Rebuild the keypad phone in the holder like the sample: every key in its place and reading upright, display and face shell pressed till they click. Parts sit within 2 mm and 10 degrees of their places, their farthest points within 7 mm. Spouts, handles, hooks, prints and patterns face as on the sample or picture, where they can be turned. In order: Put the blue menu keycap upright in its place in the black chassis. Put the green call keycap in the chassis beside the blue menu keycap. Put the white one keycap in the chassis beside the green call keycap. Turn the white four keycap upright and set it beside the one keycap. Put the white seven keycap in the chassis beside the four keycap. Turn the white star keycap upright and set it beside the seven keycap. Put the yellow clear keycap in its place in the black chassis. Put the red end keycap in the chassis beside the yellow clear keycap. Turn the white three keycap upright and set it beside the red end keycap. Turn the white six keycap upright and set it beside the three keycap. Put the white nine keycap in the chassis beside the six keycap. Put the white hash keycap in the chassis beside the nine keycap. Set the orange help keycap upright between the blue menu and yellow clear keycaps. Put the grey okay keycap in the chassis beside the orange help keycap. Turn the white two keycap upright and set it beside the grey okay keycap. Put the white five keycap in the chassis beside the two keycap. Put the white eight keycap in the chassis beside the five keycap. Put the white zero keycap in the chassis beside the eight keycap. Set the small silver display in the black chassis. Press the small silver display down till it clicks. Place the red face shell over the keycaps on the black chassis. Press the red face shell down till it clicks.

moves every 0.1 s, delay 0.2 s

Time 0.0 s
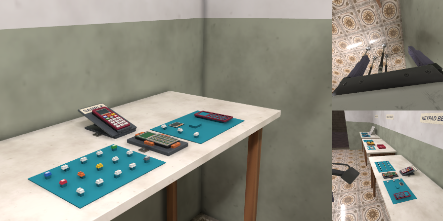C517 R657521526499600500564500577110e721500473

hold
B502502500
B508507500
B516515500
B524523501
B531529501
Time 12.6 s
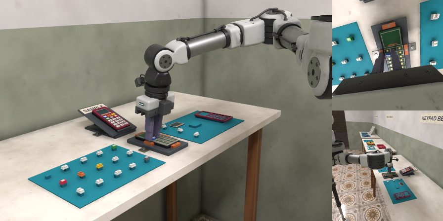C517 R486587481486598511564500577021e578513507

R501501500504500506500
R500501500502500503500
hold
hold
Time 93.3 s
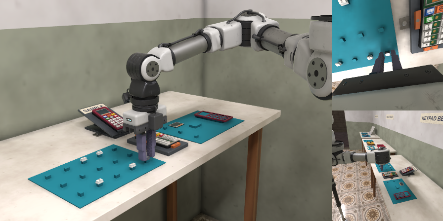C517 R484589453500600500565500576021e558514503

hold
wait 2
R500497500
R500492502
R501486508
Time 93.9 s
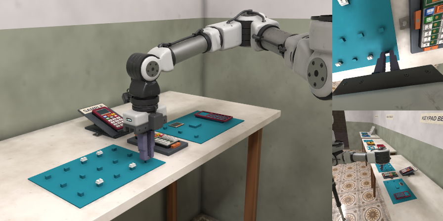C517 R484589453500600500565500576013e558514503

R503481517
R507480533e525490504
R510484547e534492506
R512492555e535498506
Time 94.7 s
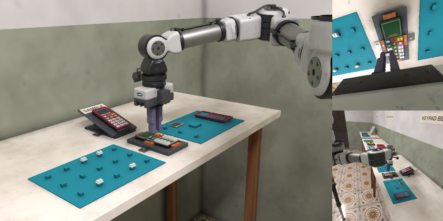C517 R490581481500600500565500576013e577511506

R501508504
R500504500
hold
hold
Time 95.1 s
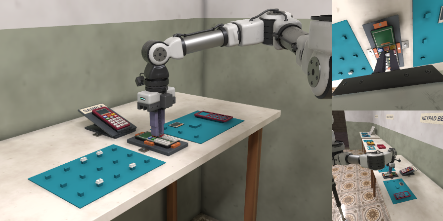C517 R490585484500600500565500576013e578514507

R500500500
R500500500500499500500
R500501500
R500503500
R500503500
R500502500500500500508
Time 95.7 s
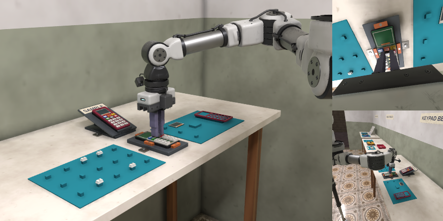C517 R490586484500600500564500577013e578514507

R500501500
hold
hold
hold
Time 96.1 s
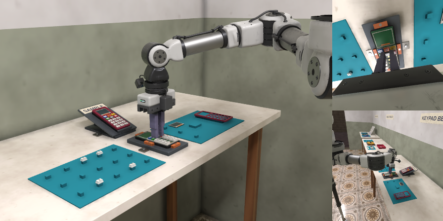C517 R490586484500600500564500577019e578514507

hold
hold
R500497500
R500493499
R497488495
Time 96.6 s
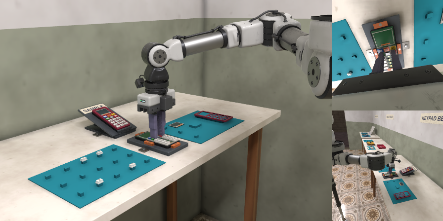C517 R490586484500600500564500577021e578514507

R494486488
R487486475e479489495
R481487463e471490494
R475490451e459493491
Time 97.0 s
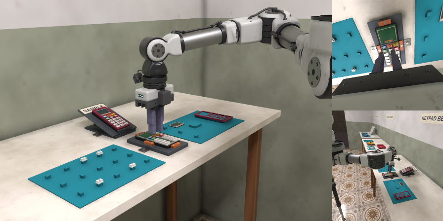C517 R489582480500600500564500577021e576513506

R471494443e451494487
R469498439e446496483
R469501439e444500479
R468505439500500500500e445503476
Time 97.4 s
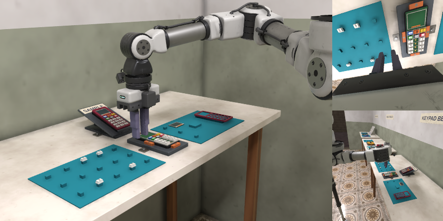C517 R476578456500600500564500577021e555508501

R469508440e446505472
R473511447e453507472
R477514456e462509475
R484516469e473509481
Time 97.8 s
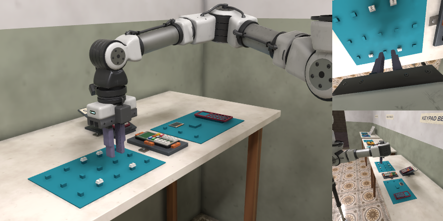C517 R464581431501600501564499577021e533510490

R490516480
R496514492
R499511498
R500507500
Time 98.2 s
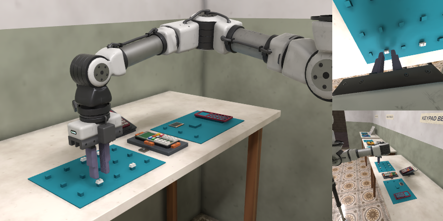C517 R460587422500600501564499577021e525514484

R500505500
hold
hold
hold
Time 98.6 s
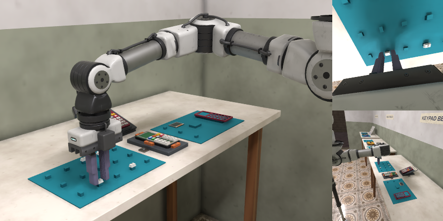C517 R460590422500600500564500577021e525515484

hold
R500499500500500500490
hold
hold
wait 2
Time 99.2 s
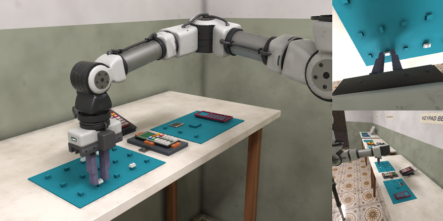C517 R460589422500600500564500577016e525515484

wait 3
R500497500
R500493501500499500500
R502489504500495500500
R504488508500488500500
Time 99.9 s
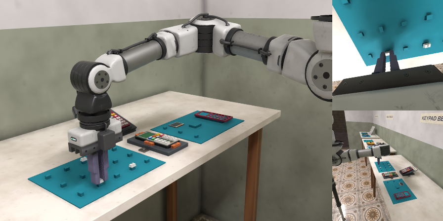C517 R460589422500600500564500577013e525515484

R508487514500477500500e513495510
R512488521500467500500e520495515
R516488529500456500500e526498519
R520489534500448499500e532500522
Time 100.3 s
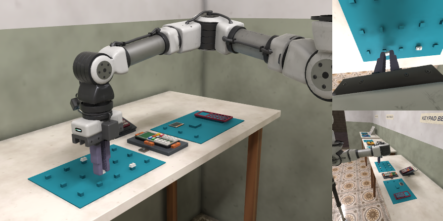C517 R462584426500600500544500590013e530513488

R521490537500444499500e534502522
R521492537500444499500e534504520
R520494536500444499500e533506518
R520496536500443499500e533507516
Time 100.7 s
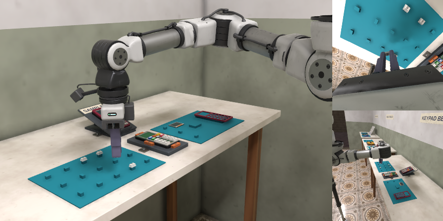C517 R470579441500600500473500596013e544513497

R520497536500443500500e535506515
R521500537500443500500e536509514
R521502537500443500500e536508512
R520503536500443499500e534508510
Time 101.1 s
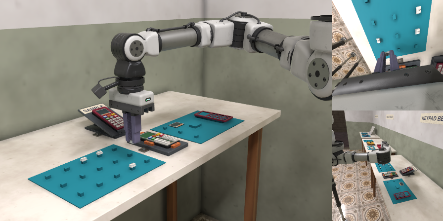C517 R478577456500600500412500548013e558517504

R520504536500444499500e532510508
R520506536500445500500e533512507
R518508532500450500500e529510505
R515509526500458500500e523508503
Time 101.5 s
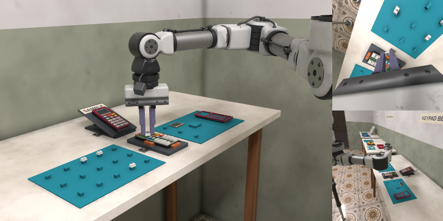C517 R486579471500600500404500470013e572521507

R510511518501471500500
R506511512501482500500
R503509505500491500500
R501507502
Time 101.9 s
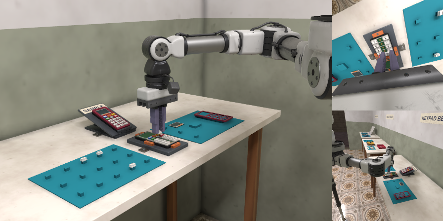C517 R492583481500600500432500427013e580524508

R500504500
hold
hold
hold
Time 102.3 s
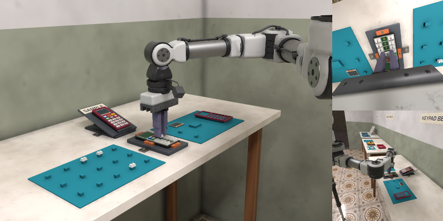C517 R492585482500600500436500423013e580526508

R500501500
R500502500
R500503500
R500503500500500500508
hold
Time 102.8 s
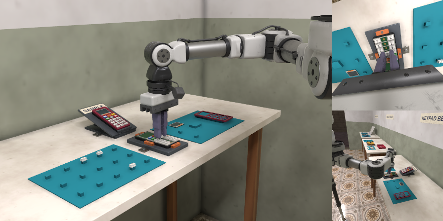C517 R492586482500600500436500423013e580526508

hold
hold
hold
hold
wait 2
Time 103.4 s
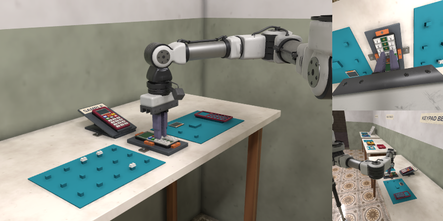C517 R492586482500600500436500423020e580526508

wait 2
R500497500
R499493500
R495488498
R489486495
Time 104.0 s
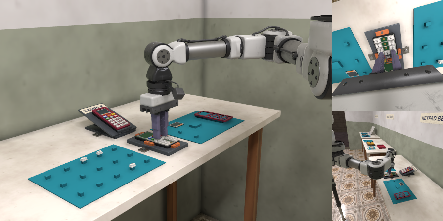C517 R492585482500600500436500423021e580526508

R479487490e476490497
R469489485
R459493480
R452497477
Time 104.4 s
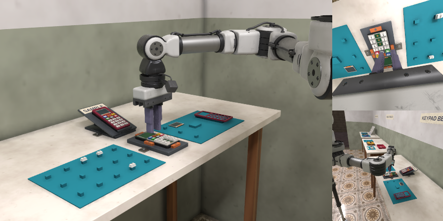C517 R484580478500600500436500423021e571522507

R449502476e446498484
R450505476
R455509479
R462513482
